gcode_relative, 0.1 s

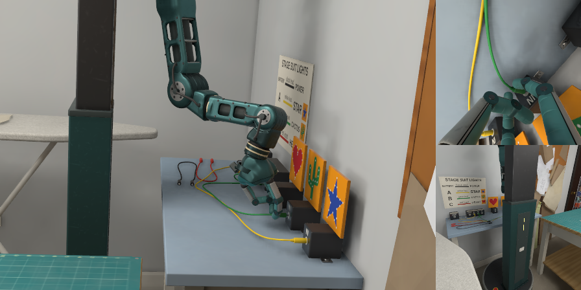R 335 -239 35, 38 -2 -93, 93 -5 38, 27, tips 0 30 106, 15 9 152, -16 9 152. Base. Camera -56 -1554 491, 18 96 -21, 98 -17 7

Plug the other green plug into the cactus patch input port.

G91 G1 X0.0 Y0.0 Z0.0 A0.0 B0.0 C0.0 S11.8
M100 (index) -14.4 -8.3 -6.3
M100 (middle) 15.6 -8.4 -6.9
